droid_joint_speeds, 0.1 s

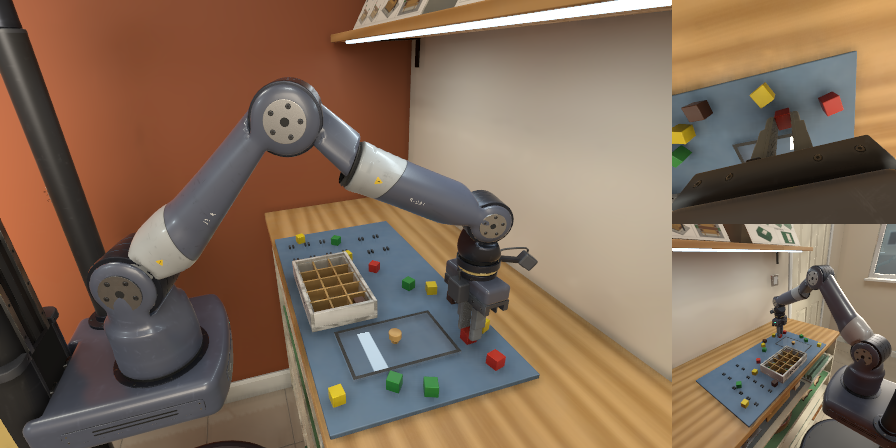R joints 15 54 61 0 65 -18, 610 -145 39, 0 0 -100, 6 -100 0, 21. Torso joints 498. Base. Camera 250 -600 509, 23 88 -42, 96 -27 -5

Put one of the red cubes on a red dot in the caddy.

[-0.01, -0.13, 0.02, 0.00, 0.11, 0.01, 0.82, 0.001, 0.000, 0.000, 0.00]
